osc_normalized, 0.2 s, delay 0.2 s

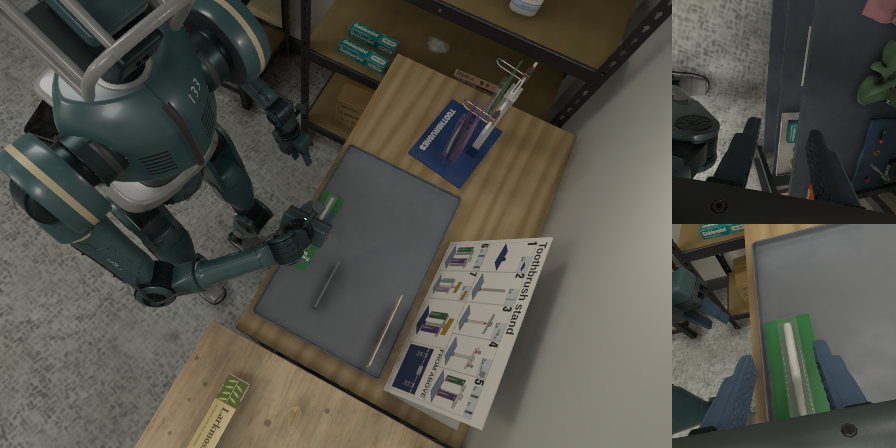R 352 153 921, -15 75 -65, 98 20 1, 50. L 163 308 751, 31 6 -95, 95 5 31, 40. Base. Camera 596 -206 2002, -16 31 -94, 78 62 7

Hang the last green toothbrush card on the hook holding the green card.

[0.007, 0.025, -0.128, 0.006, 0.005, 0.005, 0.21, 0.000, 0.000, 0.000, 0.000, 0.000, 0.000, 0.27, 0.000, 0.000, 0.000]
